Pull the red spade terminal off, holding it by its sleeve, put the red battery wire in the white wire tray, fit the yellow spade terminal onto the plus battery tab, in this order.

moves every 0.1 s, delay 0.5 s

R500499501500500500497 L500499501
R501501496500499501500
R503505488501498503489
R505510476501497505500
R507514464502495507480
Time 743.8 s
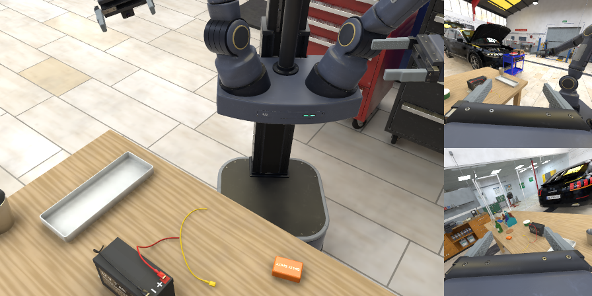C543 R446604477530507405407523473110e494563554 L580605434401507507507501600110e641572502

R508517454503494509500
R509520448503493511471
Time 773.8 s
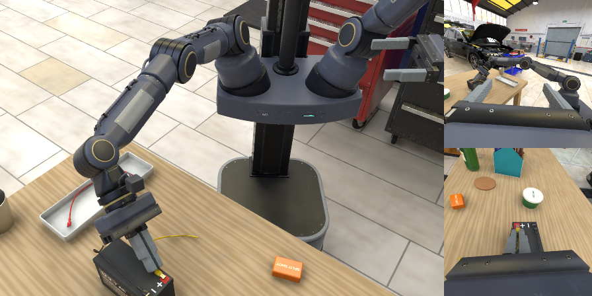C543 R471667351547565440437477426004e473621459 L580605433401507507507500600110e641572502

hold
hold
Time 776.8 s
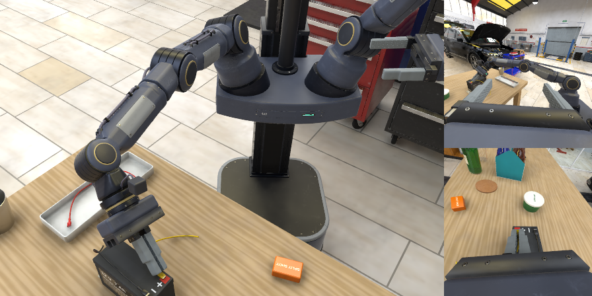C543 R473667350550562440439475425004e474626457 L579605434401507507507501600110e641572502

R498499502
R498499503
R497499503 L500499502
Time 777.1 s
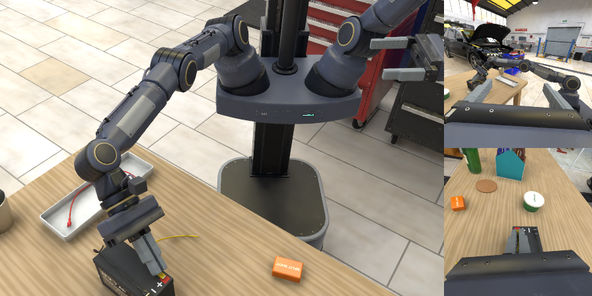C543 R473667350549563440439476425004e474625458 L580605434401507507507501600110e641572502

hold
hold
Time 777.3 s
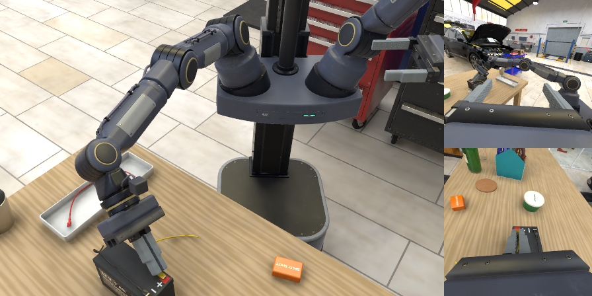C543 R473667350550562440439476424004e473625458 L580605433401507507507500600110e641572502

R498499502
R500499501501501501514
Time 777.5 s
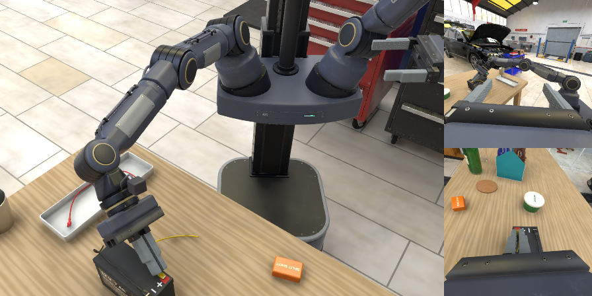C543 R473667350550562440439476424004e473624458 L580605433401507507507500600110e641572502

hold
R501499501
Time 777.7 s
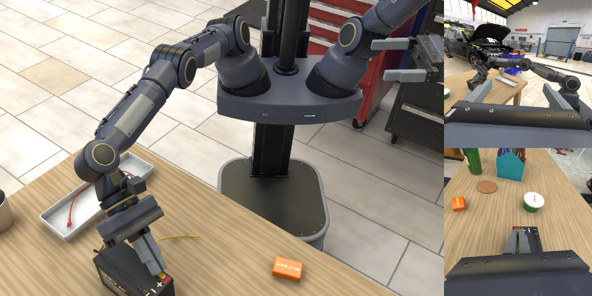C543 R473667350551561439439476425004e473624458 L580605433401507508508500600110e641572502

hold
R500499501
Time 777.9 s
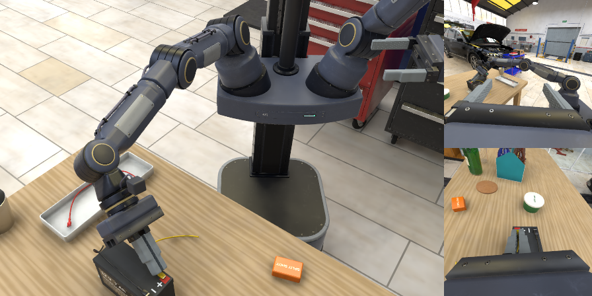C543 R473667350551561439439476425004e473624458 L580605433401507508508500600110e641572502

hold
R500498502 L500499501
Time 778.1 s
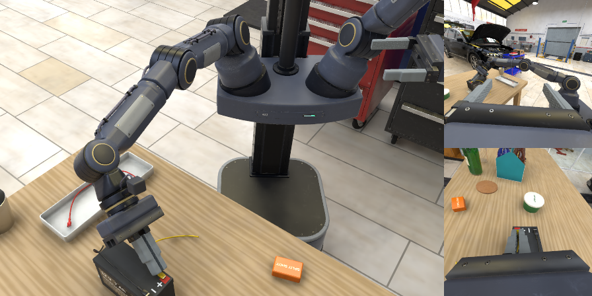C543 R473667350550562439439476425004e473625458 L580605434401507508508501600110e641572502

R500492505
R499485507
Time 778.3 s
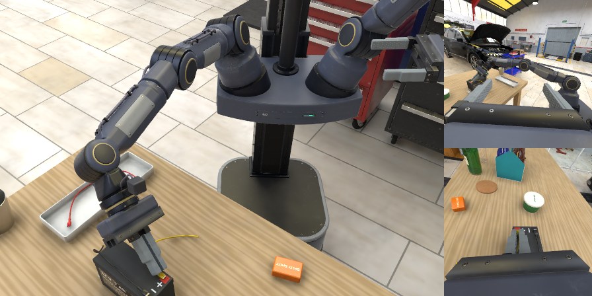C543 R472667350550562439439476425012e473625458 L580605434401507507508500600110e641572502

R499479510500501500500
R499477512502502500509
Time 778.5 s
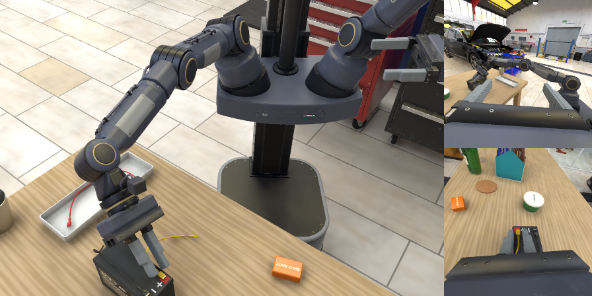C543 R472667350550562439439476425018e473625458 L580605433401507507507500600110e641572502

R500476516505505500500
R501477519509509499518
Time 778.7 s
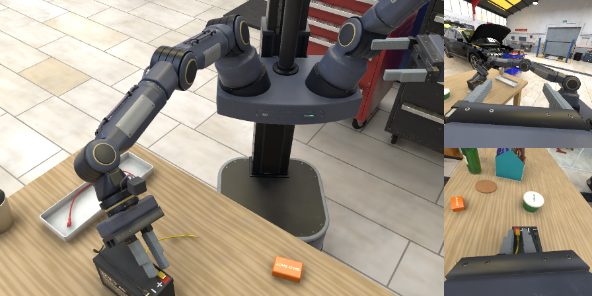C543 R472666350550562440439476425018e473623458 L580605433401507507507500600110e641572502

R502477523511511499500
R502477524511512498510
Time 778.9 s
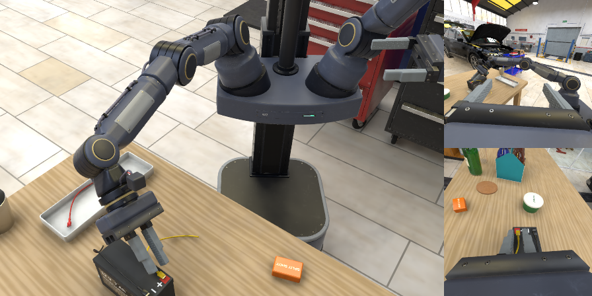C543 R472663351549562439438476425018e473618460 L580605433401507507507500600110e641572502

R501477524511512498500
R501479522511511499505
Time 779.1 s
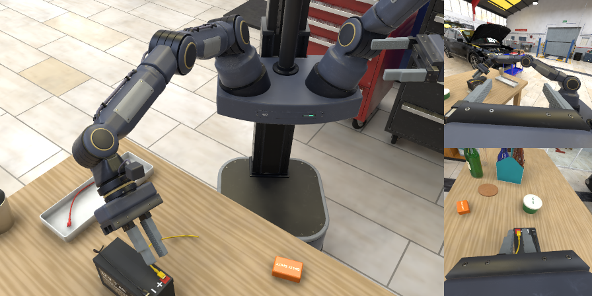C543 R472658354548563439437477426018e474611462 L580605433401507507507500600110e641572502

R501482519510509499500
R501486515508507499500
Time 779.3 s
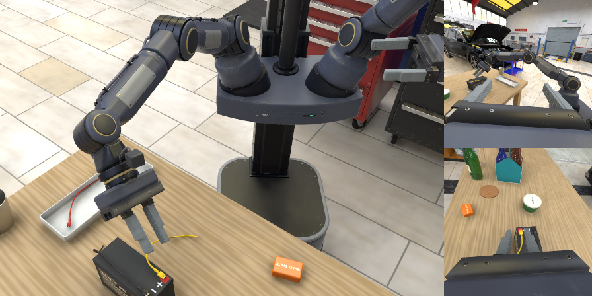C543 R472652359543568441430485431036e476602466 L580605433401507507507500600110e641572502

R500490511505505500500
R501493507503503500500
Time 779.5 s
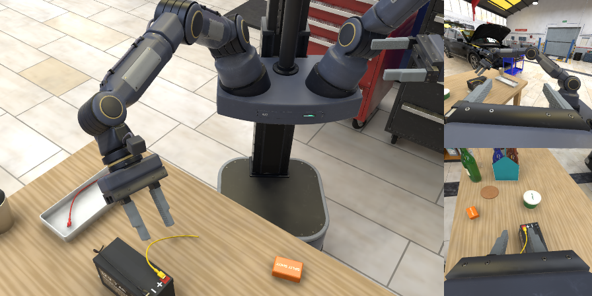C543 R472647364539572443423491436043e479595470 L580605433401507507508500600110e641572502

R500496504
R501498502
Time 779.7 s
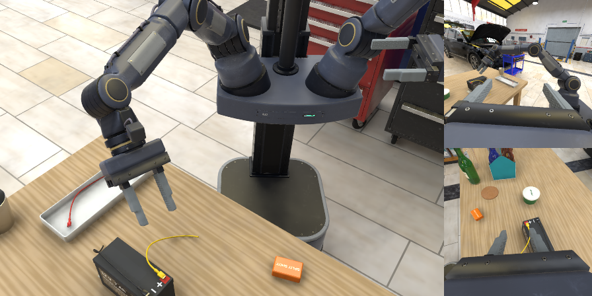C543 R473644368536576446419496442048e481591472 L580605433401507507508500600110e641572502

R501499502500500500500
hold
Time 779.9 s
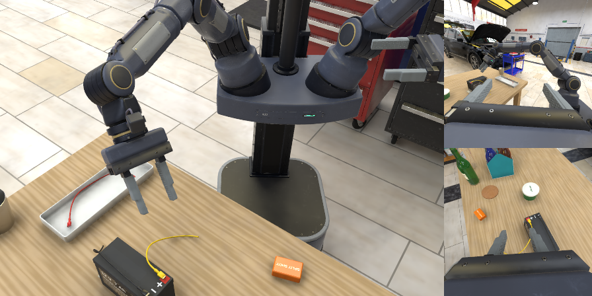C543 R473642370534578447417499444048e483589474 L580605433401507507507500600110e641572502

R500499501
hold
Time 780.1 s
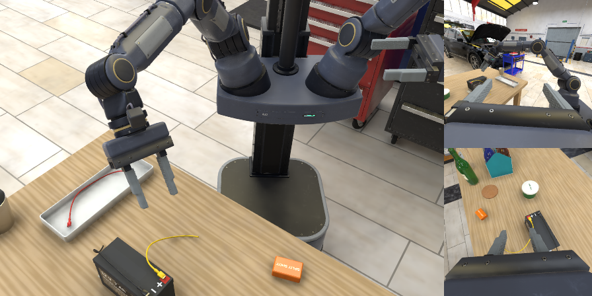C543 R473641371533579448416500446048e483588474 L580605433401507507507500600110e641572502

hold
hold
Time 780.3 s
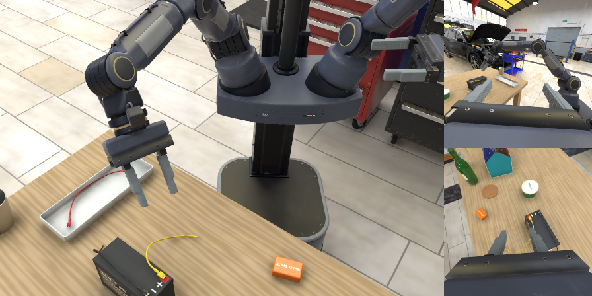C543 R473641371533579448416500446048e483588474 L580605433401507507507500600110e641572502

hold
hold
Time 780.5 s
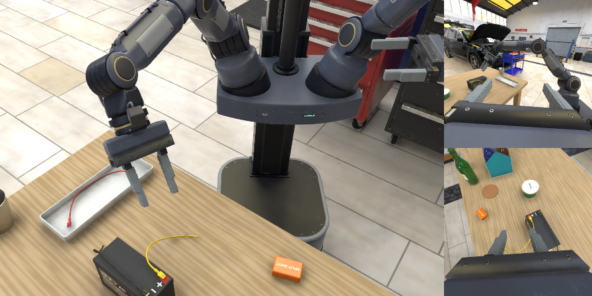C543 R473641371533579448416500446048e483588474 L580605433401507507507500600110e641572502

hold
hold
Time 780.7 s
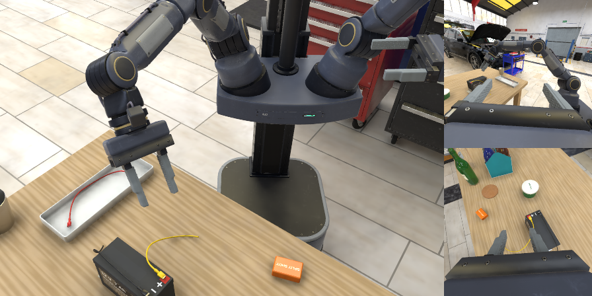C543 R473641371533579448416500446048e483588474 L580605433401507507507500600110e641572502

hold
hold
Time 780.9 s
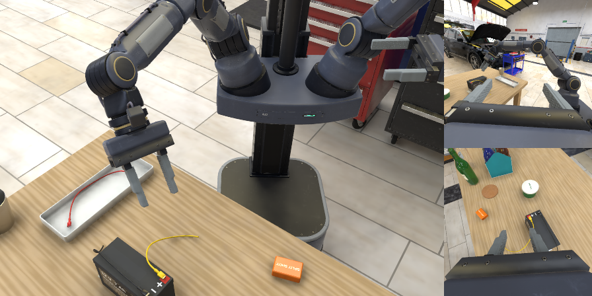C543 R473641371533579448416500446048e483588474 L580605433401507507507500600110e641572502

hold
hold
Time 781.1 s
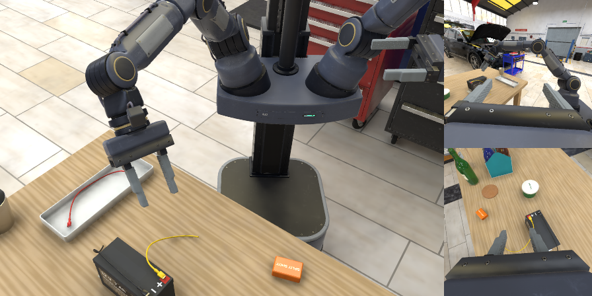C543 R473641371533579448416500446048e483588474 L580605433401507507507500600110e641572502

done
